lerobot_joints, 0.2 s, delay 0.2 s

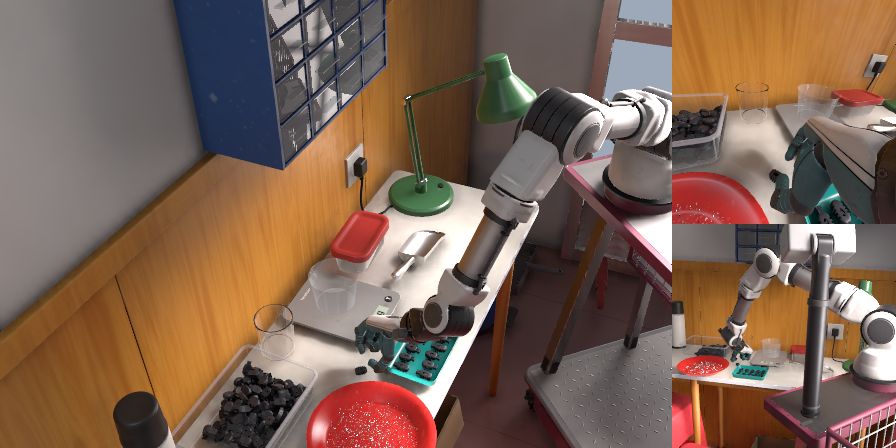R joints -27 61 -7 91 105 -39 -2, 960 32 31, 46 6 -89, 19 -98 3, 12, tips 17 28 106, 17 66 107, 6 43 72, -10 40 65. Camera 1240 973 1154, -19 -76 -62, -95 29 -6
{"j1.pos": -27.3, "j2.pos": 61.3, "j3.pos": -7.5, "j4.pos": 90.6, "j5.pos": 105.5, "j6.pos": -38.9, "j7.pos": -2.1, "grip.pos": 12, "thumb_x.pos": 16.9, "thumb_y.pos": 27.9, "thumb_z.pos": 105.6, "index_x.pos": 17.5, "index_y.pos": 66.0, "index_z.pos": 107.0, "middle_x.pos": 6.1, "middle_y.pos": 43.3, "middle_z.pos": 72.5, "ring_x.pos": -9.9, "ring_y.pos": 40.5, "ring_z.pos": 64.5}

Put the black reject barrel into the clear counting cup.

{"j1.pos": -28.3, "j2.pos": 63.9, "j3.pos": -11.4, "j4.pos": 90.4, "j5.pos": 97.4, "j6.pos": -31.6, "j7.pos": 1.7, "grip.pos": 13, "thumb_x.pos": 17.4, "thumb_y.pos": 27.1, "thumb_z.pos": 106.4, "index_x.pos": 17.4, "index_y.pos": 66.5, "index_z.pos": 108.1, "middle_x.pos": 6.1, "middle_y.pos": 43.3, "middle_z.pos": 73.7, "ring_x.pos": -9.9, "ring_y.pos": 40.5, "ring_z.pos": 65.9}
